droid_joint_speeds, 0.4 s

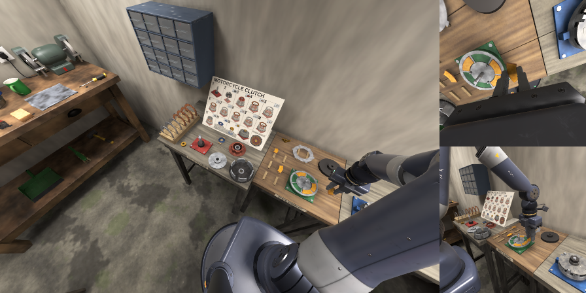R joints 15 34 101 0 45 -9, 445 -106 93, 1 0 -100, -10 -99 0, 20. Torso joints 520. Base. Camera 2 191 715, 49 31 -81, 53 -85 0

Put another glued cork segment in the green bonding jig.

[-0.59, -0.09, 0.06, 0.01, 0.04, 0.43, 0.85, 0.000, 0.000, 0.000, 0.000]
